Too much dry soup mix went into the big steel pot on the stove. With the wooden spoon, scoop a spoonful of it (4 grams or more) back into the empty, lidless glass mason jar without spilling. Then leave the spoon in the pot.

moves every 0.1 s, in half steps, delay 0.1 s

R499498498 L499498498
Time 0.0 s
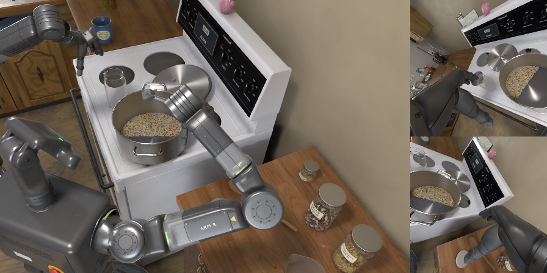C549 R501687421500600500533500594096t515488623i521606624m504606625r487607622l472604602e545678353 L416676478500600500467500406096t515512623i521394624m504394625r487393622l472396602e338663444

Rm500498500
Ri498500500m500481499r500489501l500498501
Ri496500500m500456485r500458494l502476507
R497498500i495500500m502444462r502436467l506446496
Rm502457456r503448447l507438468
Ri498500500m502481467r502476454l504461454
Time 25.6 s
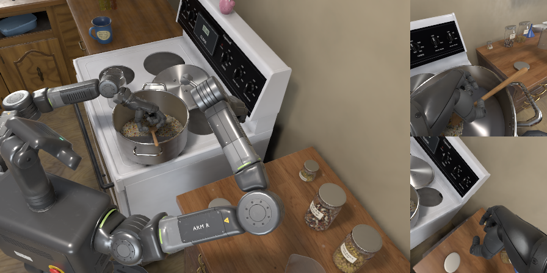C549 R526689428500600500570500571018t517524607i517570608m506544574r490540566l478539560e541667343 L466738462524588459406511469015t518474606i517433607m506457575r490460567l479461560e356714458

L497498500
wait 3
L496496498
L493496498
hold
hold
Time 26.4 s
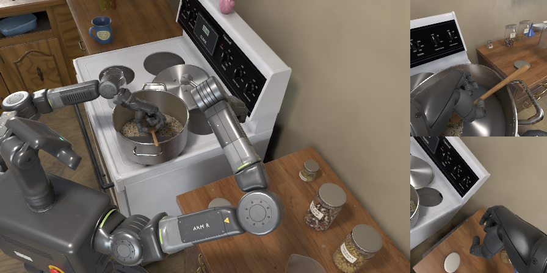C549 R526689428500600500570500571018t517524607i517570608m506544574r490540566l478539560e541667343 L465739462524588459406511469015t518474606i517433607m506457575r490460567l479461560e356714458

hold
L497498500
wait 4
L498510501
L501522504
L503532500500502500500
L505534496
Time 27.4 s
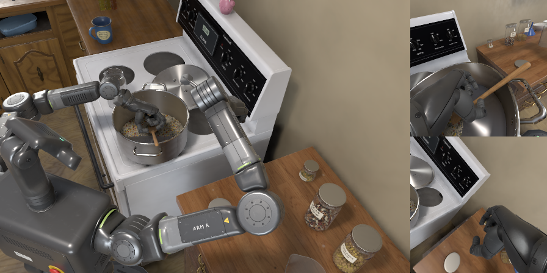C549 R526689428500600500570500571018t517524607i517570608m506544574r490540566l478539560e541667343 L465741463524588459406511469015t518474606i517433607m506457575r490460567l479461560e356716458

L502526493
L500516493
L498506494
hold
L497498500
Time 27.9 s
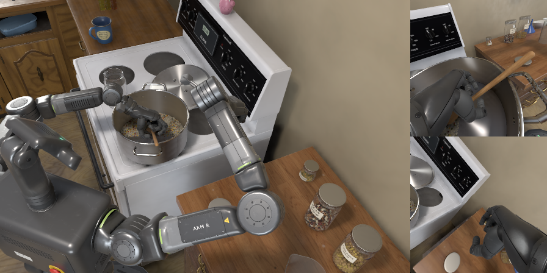C549 R526689428500600500570500571018t517524607i517570608m506544574r490540566l478539560e541667343 L467748462523588459405511469015t518474606i517433607m506457575r490460567l479461560e357719457

hold
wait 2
Lt500495500i501505500
hold
hold
Lt500498500i500505500
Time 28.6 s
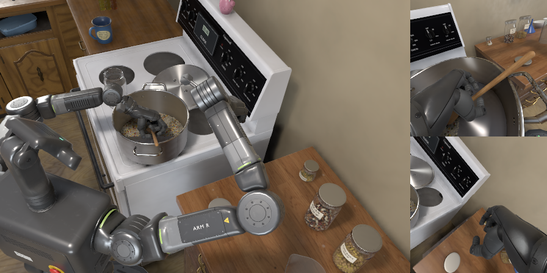C549 R526689428500600500570500571018t517524607i517570608m506544574r490540566l478539560e541667343 L467748462523588459405511469009t518470606i518437608m506457575r490460567l479461560e357719457

Lt500498500i500505500
hold
Lt500497500i501505500
Lt500497500i501505500
Lt500497500
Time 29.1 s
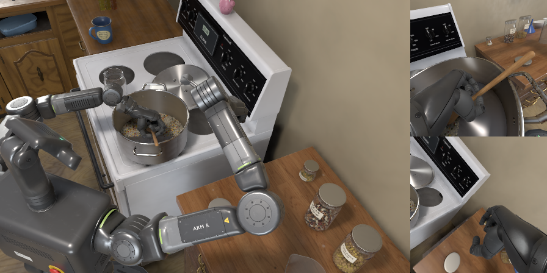C549 R526689428500600500570500571018t517524607i517570608m506544574r490540566l478539560e541667343 L467748462523588459405511469003t518467606i519443608m506457575r490460567l479461560e357719457

Lt500500499i500501499m500500499r500500499
Lt500496497i500504497m500500497r500500497l500499498
Lt501493496i501507495l500500497
Lt501492496m500500497r500500497
L499498498502500499500t501492497i502508496m500500497r500500497l501500497
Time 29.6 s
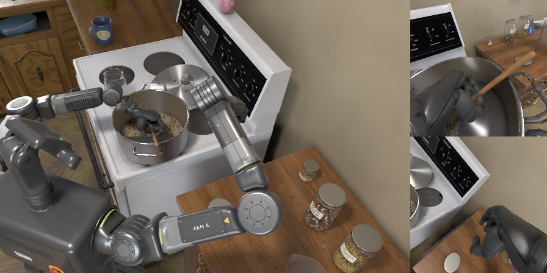C549 R526689428500600500570500571018t517524607i517570608m506544574r490540566l478539560e541667343 L467748462523588459405511469000t518466606i519444607m506456572r490460564l479461557e357719457

Lm500500497r500500497
Lm500500497r500500497l501499498
L496498498i501509496m500500497r500500497l500500498
hold
Lm500500497r500499497l500500498
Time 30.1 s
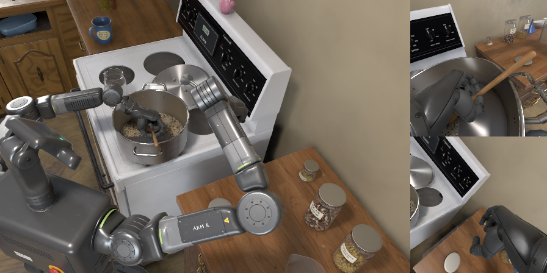C549 R526689428500600500570500571018t517524607i517570608m506544574r490540566l478539560e541667343 L467748462524588459405511469000t518465606i520445608m506456567r490460560l479460554e357719457

hold
L496500498i500508495m500500497l500499498
hold
Lm500499498r500499499l500499499
hold
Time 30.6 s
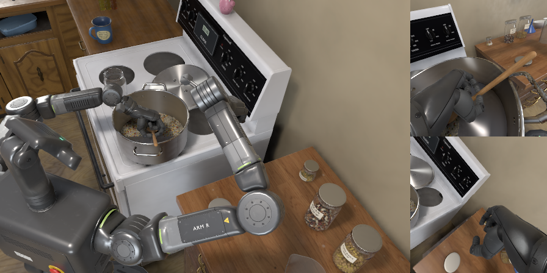C549 R526689428500600500570500571018t517524607i517570608m506544574r490540566l478539560e541667343 L467748462524588459405511469000t518465606i520445608m506456564r490459557l478460552e357719457

hold
L498496497r499499499l500499499
L498488497
L494474492500504500500
L488458484497512500500
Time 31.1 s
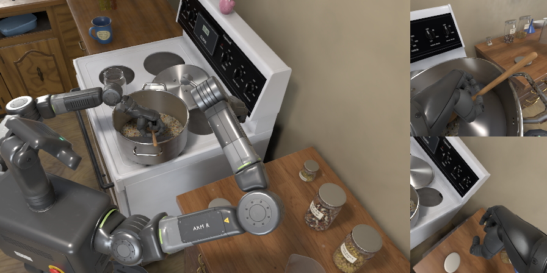C549 R526689428500600500570500571018t517524607i517570608m506544574r490540566l478539560e541667343 L467747461523588459405511470000t518465606i520445608m506455563r490458556l478458551e357719457

L480450473494522499500e502482503
L475446462492532499500e505480504
L475448462492532499500e507488502
L479458471494526499500
L486476481497514500500
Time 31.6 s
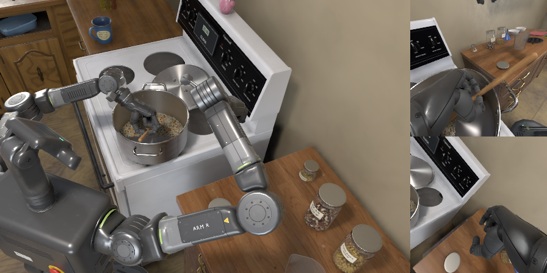C549 R526689428500600500570500571018t517524607i517570608m506544574r490540566l478539560e541667343 L461734453514586450401510491000t518465606i520445608m506455563r490458556l478458551e357715458

L493488490497506500500
hold
hold
L496500498
L493508498493500500500
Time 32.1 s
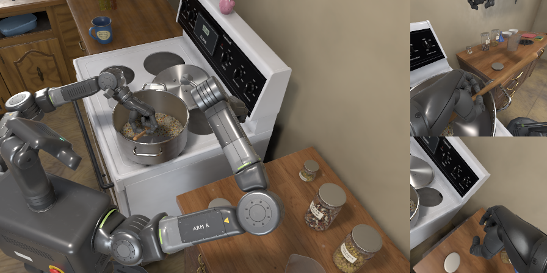C549 R526689428500600500570500571018t517524607i517570608m506544574r490540566l478539560e541667343 L460732452511585448401511496000t518465606i520445608m506455563r490458556l478458551e358715458

L489518495486502501500
L488530497484502502500
L489538498484500502500
L492534499
L494524499
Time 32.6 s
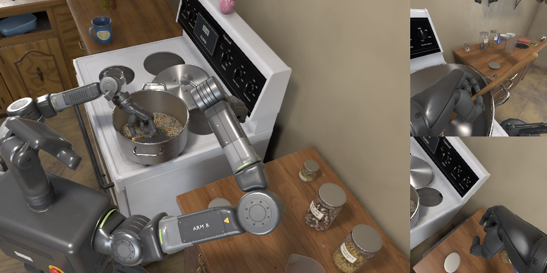C549 R526689428500600500570500571018t517524607i517570608m506544574r490540566l478539560e541667343 L458740451510578438401509495000t518465606i520445608m506455563r490458556l478458551e358720457

L497512500
hold
L497498500
hold
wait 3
L497496500t502492496r500499500
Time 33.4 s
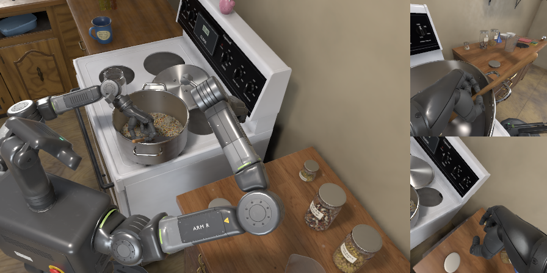C549 R526689428500600500570500571018t517524607i517570608m506544574r490540566l478539560e541667343 L458742451510578438400509495000t518465606i520445608m506455563r490458556l478458551e357723457

hold
hold
hold
L498498497
hold
L499502498502502499500
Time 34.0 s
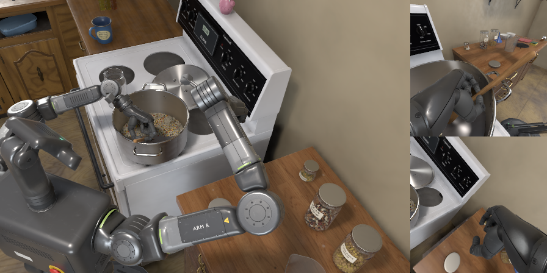C549 R526689428500600500570500571018t517524607i517570608m506544574r490540566l478539560e541667343 L458742451510578438401509495000t518465606i520445608m506455563r490457556l478458550e357723457

L498506504504500499500
L498510511512500499500
L500516520518500497500
L501520529520500497500
L500520534519500499500
